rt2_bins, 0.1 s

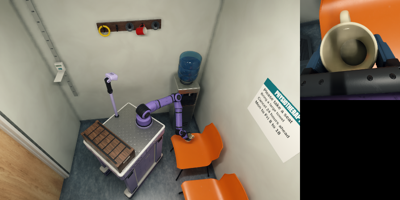R 564 -504 644, 51 -52 -69, -72 -70 0, 78. Camera -532 -802 2479, 52 43 -74, 63 -78 -2

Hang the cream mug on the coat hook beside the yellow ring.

0 133 129 144 126 128 130 71
